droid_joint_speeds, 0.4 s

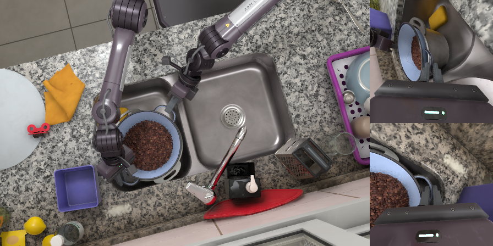R joints 66 25 11 20 -18 -53 -46, 774 -522 139, 57 -8 -82, 46 -79 40, 8. L joints 89 -20 -113 51 -27 -8 27, 587 -315 141, 47 -58 -66, -45 49 -75, 8. Torso joints 680. Camera 777 -325 1449, -10 3 -99, 25 97 1

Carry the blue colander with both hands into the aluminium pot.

[0.09, 0.01, 0.00, -0.15, 0.05, 0.06, -0.09, 0.79, -0.01, -0.02, 0.00, -0.05, -0.01, 0.03, -0.01, 0.79, 0.000]
